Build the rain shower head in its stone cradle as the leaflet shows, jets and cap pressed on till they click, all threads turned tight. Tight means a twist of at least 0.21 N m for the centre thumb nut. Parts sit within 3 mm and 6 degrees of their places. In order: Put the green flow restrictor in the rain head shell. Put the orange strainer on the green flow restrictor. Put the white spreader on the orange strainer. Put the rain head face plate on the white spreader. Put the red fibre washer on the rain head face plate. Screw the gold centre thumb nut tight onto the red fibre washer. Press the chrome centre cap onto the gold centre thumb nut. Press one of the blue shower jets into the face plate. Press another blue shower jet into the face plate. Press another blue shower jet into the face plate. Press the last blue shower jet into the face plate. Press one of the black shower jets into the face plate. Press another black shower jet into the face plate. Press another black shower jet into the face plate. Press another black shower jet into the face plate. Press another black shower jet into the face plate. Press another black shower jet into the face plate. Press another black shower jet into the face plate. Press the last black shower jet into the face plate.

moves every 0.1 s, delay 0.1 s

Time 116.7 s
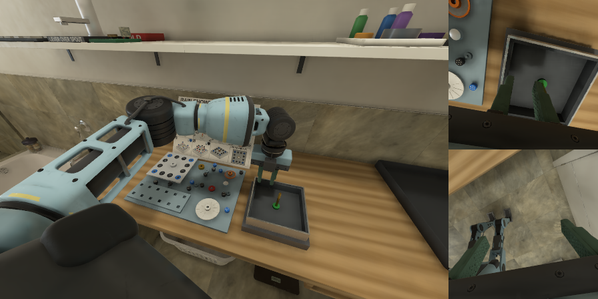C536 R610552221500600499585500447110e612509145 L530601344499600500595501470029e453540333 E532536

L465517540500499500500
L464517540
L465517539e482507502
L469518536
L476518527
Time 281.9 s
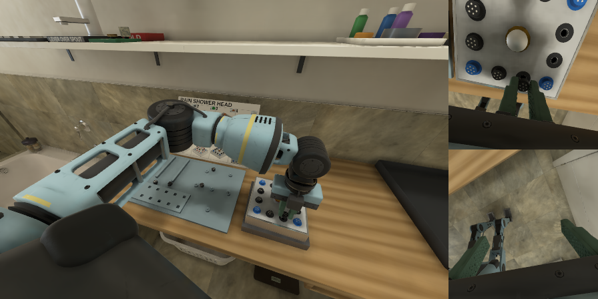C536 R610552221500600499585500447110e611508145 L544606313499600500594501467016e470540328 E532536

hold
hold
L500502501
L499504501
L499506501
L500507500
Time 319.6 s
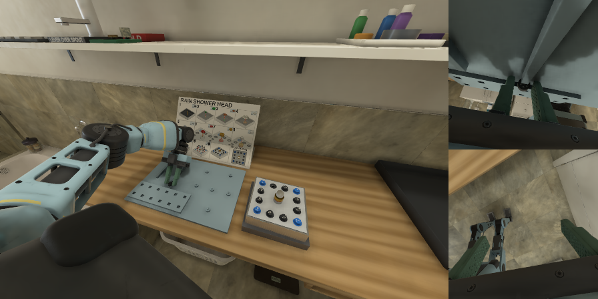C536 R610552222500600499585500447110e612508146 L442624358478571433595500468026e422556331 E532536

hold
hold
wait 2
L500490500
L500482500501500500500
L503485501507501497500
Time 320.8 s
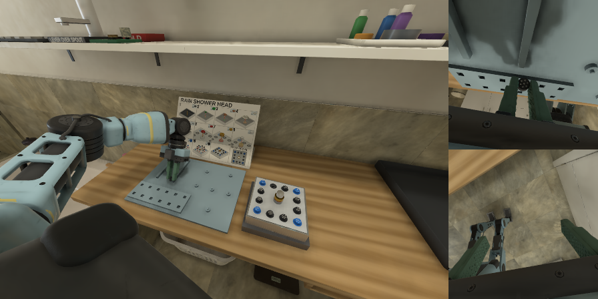C536 R610552221500600499585500447110e612508145 L445617359484585450593496464016e409547328 E532536

L506497504515503491500
L506498504515503491500
L506498504515503492500
L507499504515503492500
L507499504515503491500
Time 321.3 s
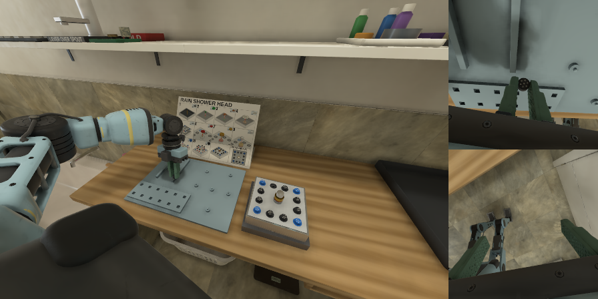C536 R610552221500600499585500447110e611508145 L448616361496597477590493457016e396545321 E532536

L507500504515503491500
L506500504515504491500
L506501504516504492500
L506502504516503492500
L507502504515503491500
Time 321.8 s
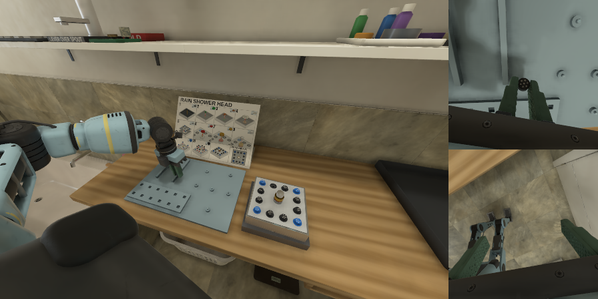C536 R610552221500600499585500447110e611508145 L452616364512599506586493449016e386546314 E532536

L507502504515503491500
L506503504515503491500
L506504504515503492500
L506504504515503492500
L507504504515504491500
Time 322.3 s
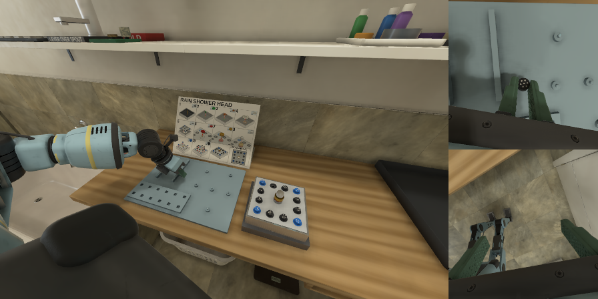C536 R610552221500600499585500447110e611508145 L455617366528591532582495443016e378548306 E532536

L506505504515503491500
L506505504516503492500
L506504503515503492500
L505502502509502495500
L502501501503501498500
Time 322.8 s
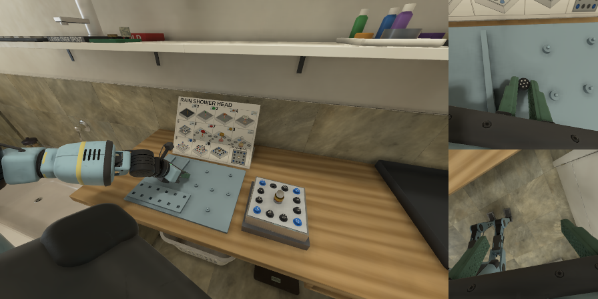C536 R610552221500600499585500447110e611508145 L459620368543573553578500437016e375549302 E532536

L500500500
hold
L499501500
L500505500
L500510500
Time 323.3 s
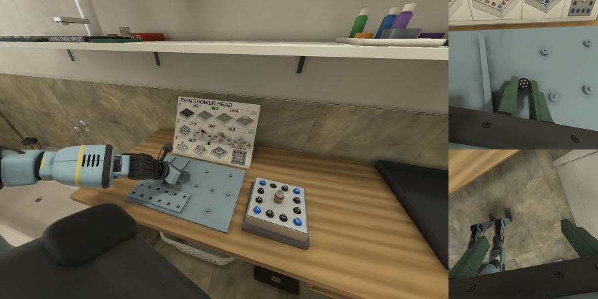C536 R610552221500600499585500447110e611508145 L459620368545570555577500436016e374550301 E532536

L500510500
L500506500
hold
L500501500
hold
hold
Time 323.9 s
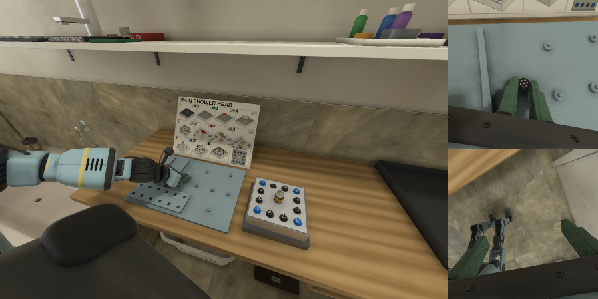C536 R610552221500600499585500447110e611508145 L459623368545570555577500436016e375550303 E532536

L500501500500500500510
hold
hold
hold
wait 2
L498489497
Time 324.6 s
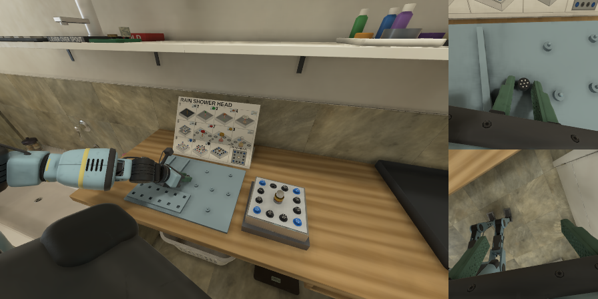C536 R610552221500600499585500447110e611508145 L459624368545570555577500436026e375550302 E532536

L495479495499500501500
L496482497494497503500
L499490500489494506500
L501495501487493507500
L502496501487493507500
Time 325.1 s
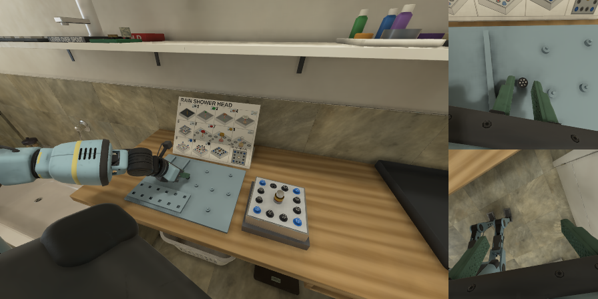C536 R610552221500600499585500447110e612508146 L458617367539577550580498440026e374549301 E532536

L501497501487493508500
L501497501487493508500e516494519
L501498501487493507500
L501498502487492507500
L500501500486493508500
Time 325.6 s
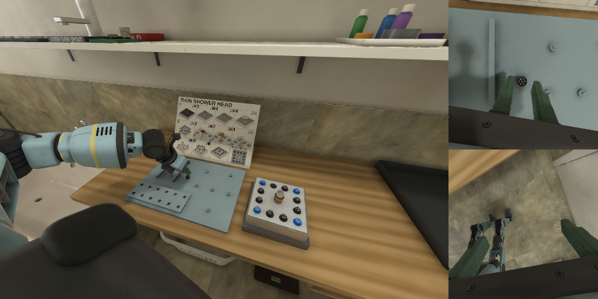C536 R610552221500600499585500447110e611508145 L458615367521592532588496453026e384547312 E532536

L501501501487493507500
L501503501487493507500
L501503501487493508500
L501504501487493508500
L501504501488493507500
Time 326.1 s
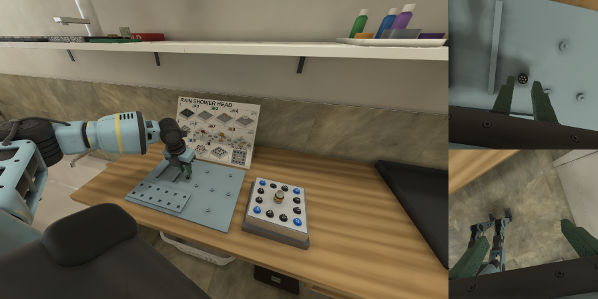C536 R610552221500600499585500447110e611508145 L459616368506599512593499465026e393546319 E532536

L500502500492495504500
L500500500
hold
hold
L500507500
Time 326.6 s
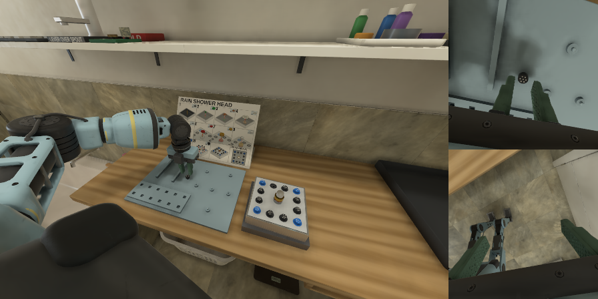C536 R610552221500600499585500447110e612508145 L459617368499600500596501471026e399546323 E532536

L499514499
L499516499
L500513500
L500507500
L500503500
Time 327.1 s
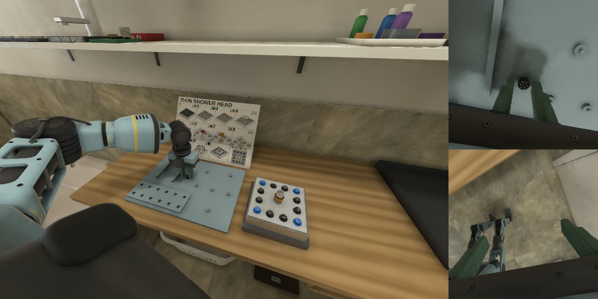C536 R610552221500600499585500447110e612508145 L459623368499600500596501471026e400548323 E532536

hold
L500500500500500500473
hold
hold
hold
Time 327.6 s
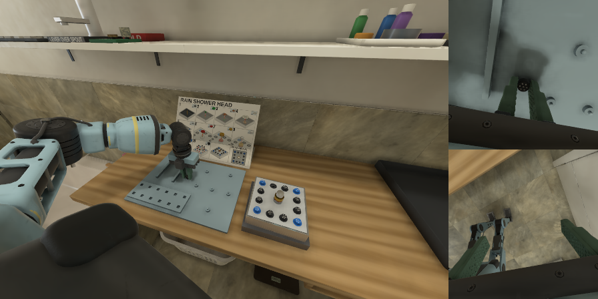C536 R610552221500600499585500447110e611508145 L459623367499600500596501471017e400548323 E532536

hold
hold
L500490500
L501480500e498491499
L508474498e502489501
L516473495e506490503
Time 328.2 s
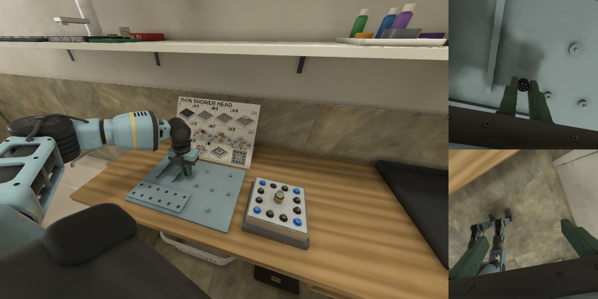C536 R610552221500600499585500447110e612508145 L459618367499600500596501471016e399546323 E532536

L530477492500501500500e517491509
L541483489
L547488487
L548490487500501500500
L548493487
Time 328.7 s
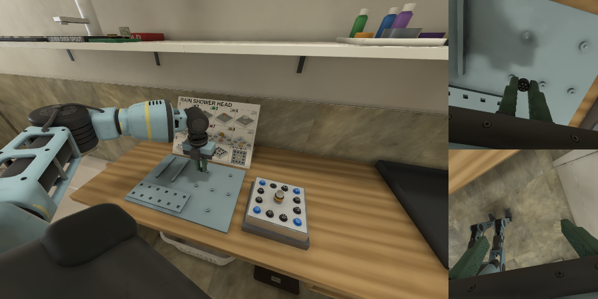C536 R610552221500600499585500447110e611508145 L479607362499600500595501470016e409542328 E532536

L549492487e537494510
L549492486500501499500e540493509
L549492486e541494507
L548494486499501500500e542497505
L549492487e543496502
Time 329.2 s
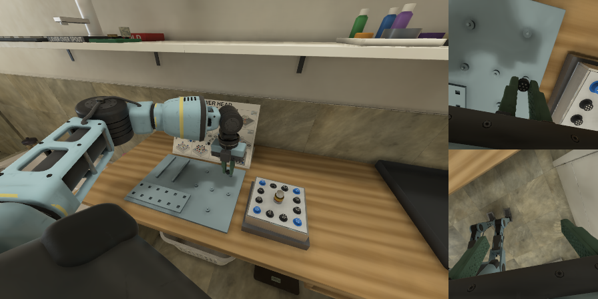C536 R610552221500600499585500447110e611508145 L505603355499600500595501469016e430539333 E532536

L548492487500501500500
L548492487
L548494487
L548496487500501499500
L542505488e541502491
